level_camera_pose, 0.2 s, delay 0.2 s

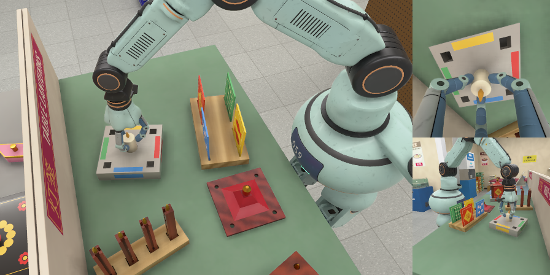R -215 758 598, -2 100 0, 75 2 -66, 32, tips 0 -24 146, 21 11 146, -21 12 146. Base. Camera 1630, 0 78 62, 100 -1 0
R446690399498600500575502434032t500500500i500500500m500500500 B500500500

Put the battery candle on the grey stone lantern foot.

R446690399498600500575502434048t500492500i507505500m493505500
